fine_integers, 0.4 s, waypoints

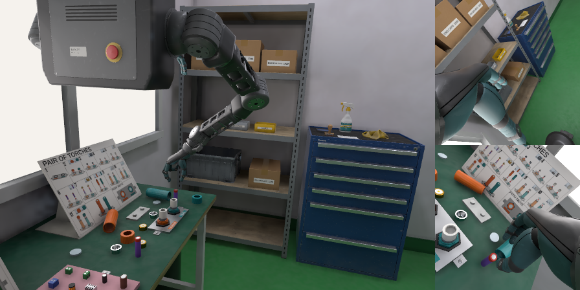R 396 -26 118, 1 0 -100, -34 94 0, 39, tips 15 20 125, 24 73 125, 6 74 125, -10 40 66. L 681 99 589, 0 1 -100, -82 58 0, 96, tips 15 12 123, 21 -106 124, 4 -106 125, -13 -107 122. Base. Camera -742 -505 563, 94 24 -22, 26 -97 4
39555,-2601,11823,-5450,30873,-45,3895,1534,1991,12472,2363,7348,12510,614,7425,12545,-979,3989,6600,68071,9887,58896,-14388,27867,95,9600,1505,1197,12309,2111,-10566,12423,399,-10620,12530,-1255,-10691,12154,0,0,0

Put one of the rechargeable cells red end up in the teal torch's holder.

39375,-2757,10197,-5429,30848,-70,3161,1534,2441,12422,2362,7151,12509,614,7075,12495,-979,3982,6603,68027,9876,58832,-14390,27875,91,9600,1503,1197,12309,2112,-10565,12424,399,-10619,12530,-1257,-10691,12154,-1,4,-1
